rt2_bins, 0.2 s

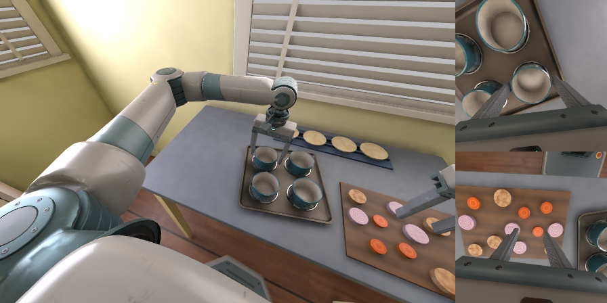R 460 -334 108, 0 0 -100, 3 100 0, 62. L 552 78 48, 0 0 -100, 0 100 0, 103. Base. Camera 126 34 503, 61 31 -73, 45 -89 0

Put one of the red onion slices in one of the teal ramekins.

0 129 145 118 128 128 107 132 128 131 155 128 128 128 51 128 128 128
